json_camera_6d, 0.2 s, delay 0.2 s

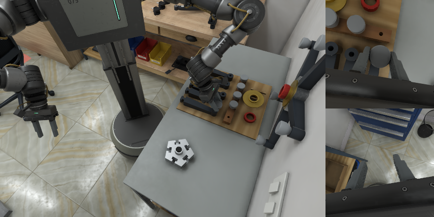R -485 107 820, 7 92 37, -100 6 4, 56. L 265 -16 935, 54 66 53, -47 75 -46, 40. Camera 884, -7 -55 -83
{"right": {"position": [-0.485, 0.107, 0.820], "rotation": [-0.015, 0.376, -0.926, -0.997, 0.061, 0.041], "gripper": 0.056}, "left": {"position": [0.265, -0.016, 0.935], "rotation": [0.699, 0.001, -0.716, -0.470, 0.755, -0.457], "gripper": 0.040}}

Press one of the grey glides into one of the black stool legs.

{"right": {"position": [-0.485, 0.107, 0.820], "rotation": [-0.015, 0.376, -0.926, -0.997, 0.061, 0.041], "gripper": 0.056}, "left": {"position": [0.260, -0.016, 0.940], "rotation": [0.700, 0.002, -0.714, -0.468, 0.757, -0.457], "gripper": 0.028}}
